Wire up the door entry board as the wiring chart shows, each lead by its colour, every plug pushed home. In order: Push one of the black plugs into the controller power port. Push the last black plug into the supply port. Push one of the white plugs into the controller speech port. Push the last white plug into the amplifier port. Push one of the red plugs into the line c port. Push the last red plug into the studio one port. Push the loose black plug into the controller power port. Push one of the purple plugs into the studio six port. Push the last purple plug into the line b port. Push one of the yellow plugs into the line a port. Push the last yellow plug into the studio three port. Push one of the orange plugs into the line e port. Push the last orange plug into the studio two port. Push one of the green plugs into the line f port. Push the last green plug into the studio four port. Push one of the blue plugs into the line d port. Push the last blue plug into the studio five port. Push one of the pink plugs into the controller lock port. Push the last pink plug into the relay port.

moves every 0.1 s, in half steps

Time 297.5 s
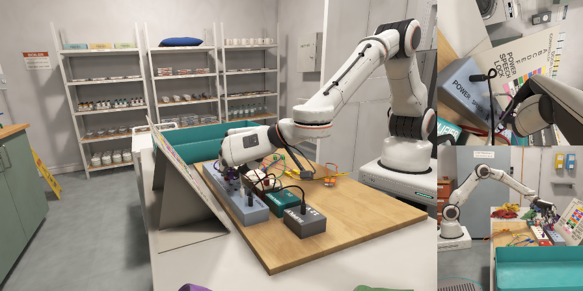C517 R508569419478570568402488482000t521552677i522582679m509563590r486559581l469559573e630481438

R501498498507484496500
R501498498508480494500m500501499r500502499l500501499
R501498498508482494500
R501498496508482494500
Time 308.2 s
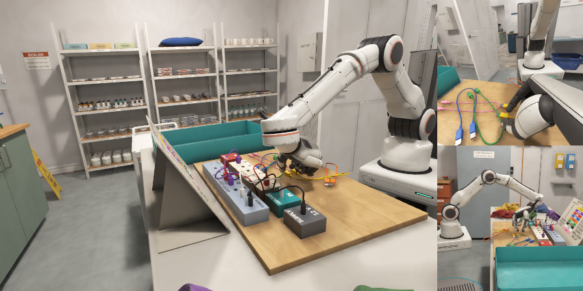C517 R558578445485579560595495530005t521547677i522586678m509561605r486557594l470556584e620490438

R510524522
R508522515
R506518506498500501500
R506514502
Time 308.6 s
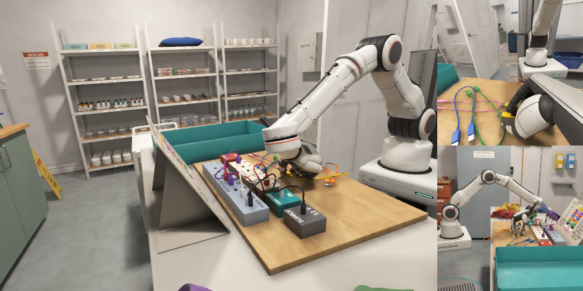C517 R560583448484579560595496530005t521547677i522586678m509561605r486557594l470556584e619489439

R506508502
Rt499500499
hold
Rt498506500i500497501
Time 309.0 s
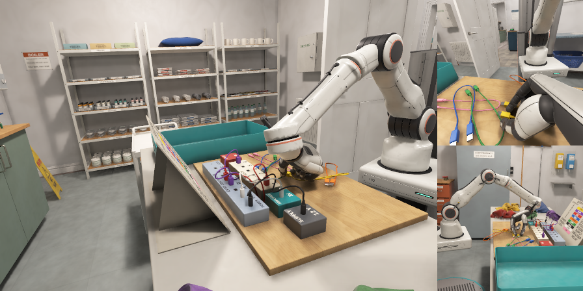C517 R560584448484579559595497531006t523546677i522586678m509561605r486557594l470556584e620489439

R503504503501502498500t498505500
Rt498500500i500495500
R503504505i501493500
Rt498500499i501495500
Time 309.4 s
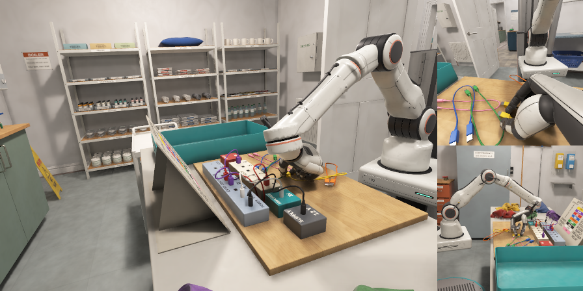C517 R560584448484579560595497530004t523546677i522581679m509561605r486557594l470556584e620489439

Rt499509498i501495498m500500499r500500499
Rt500517496i502489495m500500496r500500496l500501497
Rt500523494i503483493m500500495l501500496
R503498505t500523493i503483493m500500495r500500496l501501496
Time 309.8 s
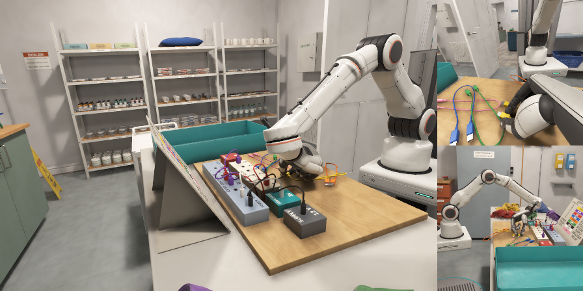C517 R560584448484579560595497530001t523548677i523578678m509562602r486557591l470556581e620489439

R505490506m500500495r500500496l501501496
R503480503m500500496r500500496
R502468501m500500496r500501496l500501497
R502468501m500500496r500501496l500501497
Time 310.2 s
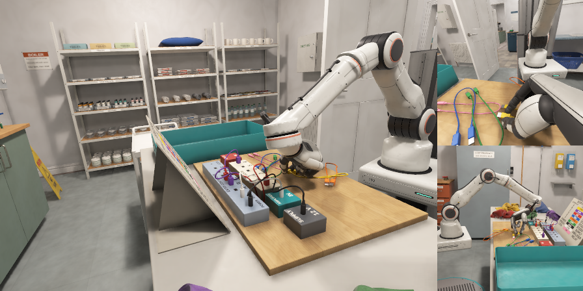C517 R560580448485579560595496530000t520550677i523579678m509562596r486557586l470557577e621488440

R499476502m500500496r499501496l500501497
R499486502m500500496r499501496l500501497
hold
R502498501m500501497r500502498l500501498
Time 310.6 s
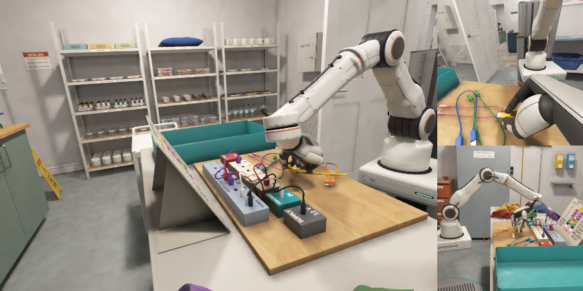C517 R560576448485579559595496530000t520550677i523579678m509562591r486558581l469559573e622487440

hold
hold
R499488502500496500500m500501499r499502499
R498476499499490498500
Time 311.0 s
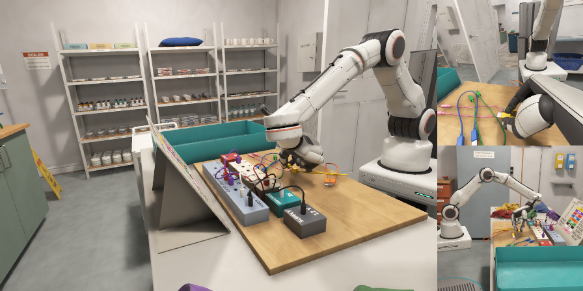C517 R560575448484579560595496531000t520550677i523579678m509563589r486560580l469560572e622486440

R495470496497480495500
R490470497498470493500
R487470494499460489500
R486474491500454485500
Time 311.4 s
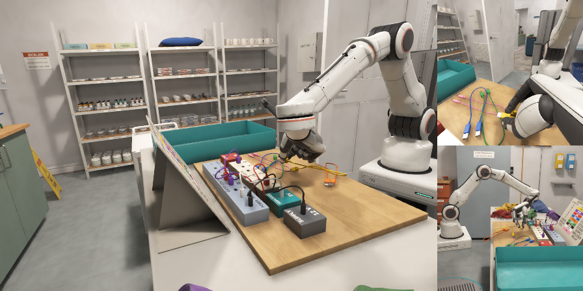C517 R557569446475582552583490555000t520550677i523579678m509564589r485561580l469560572e627482440

R483478488501448484500
R481480488501444484500
R479478487503444482500
R479480487504446480500
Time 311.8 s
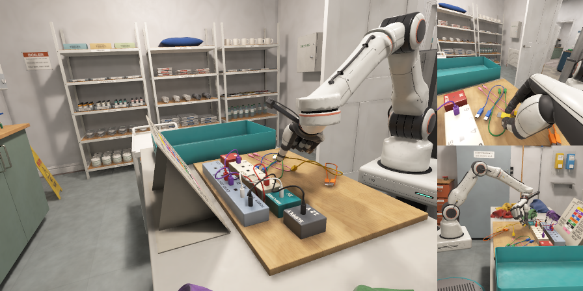C517 R552565443468585542556481581000t520550677i523579678m509564589r485561580l469560572e635477441

R479482487506446481500
R479482487508446481500
R477480485508444481500
R477482485510444482500
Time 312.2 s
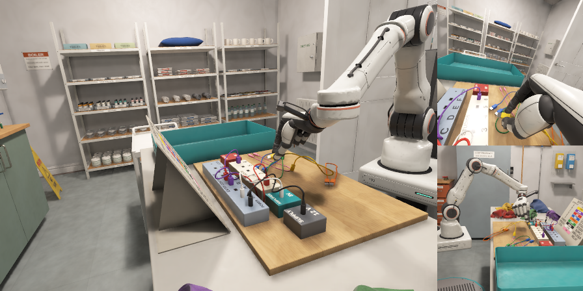C517 R546561439466589531508470595000t520550677i523579678m509564589r485561580l469560572e643472444

R479482485512446483500
R477484485512446481500
R476484484512448481500
R476486484514446483500
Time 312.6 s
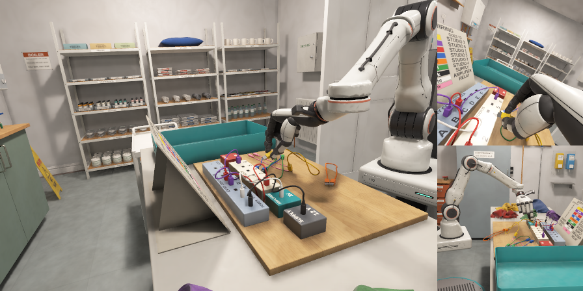C517 R540558435468591526464463586000t520550677i523579678m509564589r485561580l469560572e649468448

R476486482515446486500
R478486483517448486500
R478488483517446486500
R477490485517446486500
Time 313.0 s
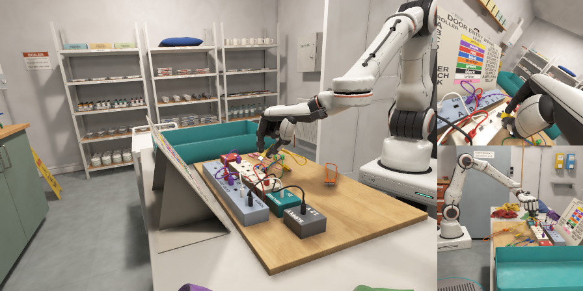C517 R535556431469592526429460558000t520550677i523579678m509564589r485561580l469560572e655465454

R478490483519446487500
R479492481518448489500
R478492483519446491500
R478492483519446493500
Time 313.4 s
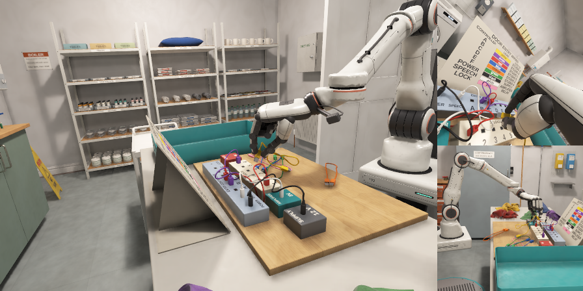C517 R530555427467590528410461518000t520550676i523579678m509564589r485561580l469560572e659463458

R480494483519448493500
R480496483518448495500
R480496483520446496500
R482498484520448498500
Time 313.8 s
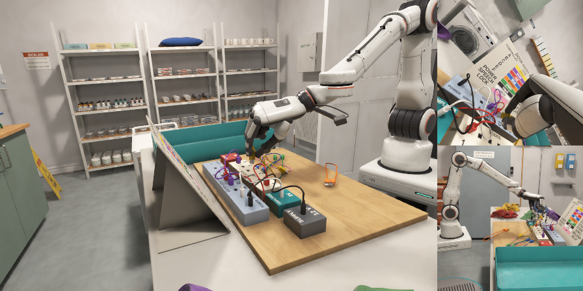C517 R525554422460587529409467475000t520550677i523579678m509564589r485561580l469560572e661463461

R482498484519448500500
R481500486519448500500
R483500486518448501500
R485500487518450503500
